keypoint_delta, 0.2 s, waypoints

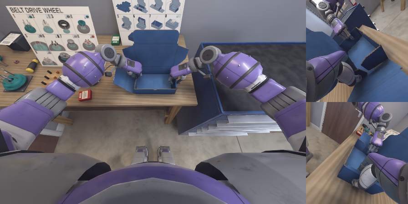R 122 494 345, -5 100 2, -100 -5 8, 3, tips 16 34 123, 17 58 123, 7 45 59, -10 43 56. L -97 503 396, -1 98 21, -100 0 -2, 0, tips 17 -39 123, 17 -53 123, 7 -46 61, -10 -43 56. Base. Head 0 66. Camera 536, 0 91 41, 100 0 0

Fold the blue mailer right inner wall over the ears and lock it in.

R485498501521498493530502493t501514496i501491497m500499505r500500500 L500501501500500500500500500t503488495i501508497m500501501r500501501 B500500500
